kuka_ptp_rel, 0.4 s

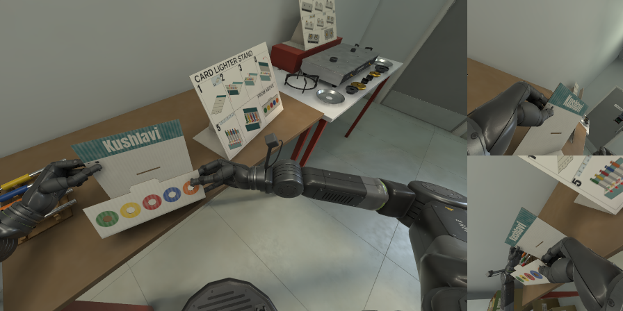R joints 55 53 -69 126 67 -15 103, 389 13 123, -24 97 1, 90 23 -37, 0, tips 15 43 124, 21 54 125, 4 53 125, -13 51 121, -28 50 109. L joints -2 44 11 115 115 -31 15, 466 249 135, 25 -97 -7, -95 -23 -19, 0, tips 21 -44 124, 27 -57 128, 4 -49 123, -10 -43 56, -22 -42 51. Torso joints 208. Base. Camera 136 -18 491, 64 -16 -75, -21 -98 3

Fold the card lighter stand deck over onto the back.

R: PTP_REL {A1 6.77, A2 -3.43, A3 -0.68, A4 -5.28, A5 13.82, A6 -11.69, A7 4.51}
L: SET_thumb({thumb_x -1.1, thumb_y 0.0, thumb_z -1.0})
